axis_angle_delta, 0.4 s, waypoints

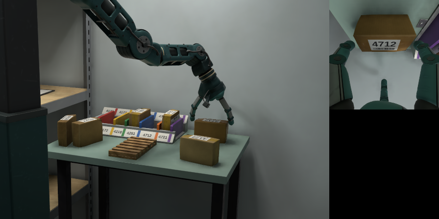R 679 -138 103, 50 17 -85, 13 95 27, 147, tips 0 -82 152, 71 41 152, -71 41 153. Base. Camera -704 -906 455, 79 57 -22, 59 -81 2

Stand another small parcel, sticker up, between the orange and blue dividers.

position: 0.0 0.0 -1.3; rotation: -0.58 -0.50 0.64 0.3; gripper: 14.8; thumb: 0.0 -0.1 0.0; index: 0.1 0.0 0.0; middle: 0.0 0.0 0.0
base: 0.0 0.0 0.0
